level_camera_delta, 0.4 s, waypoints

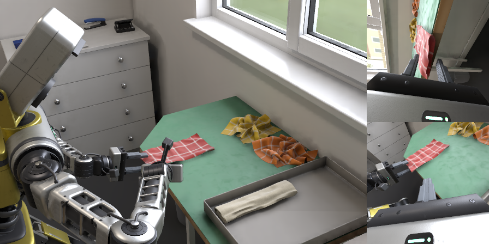R -86 770 1042, 7 53 85, 100 0 -8, 0. L -185 876 1236, 88 24 41, -22 97 -10, 44. Base. Camera 875, -3 50 86, 100 5 0

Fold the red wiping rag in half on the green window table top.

R500500500500500500501 L508500504500500500500 B500500500
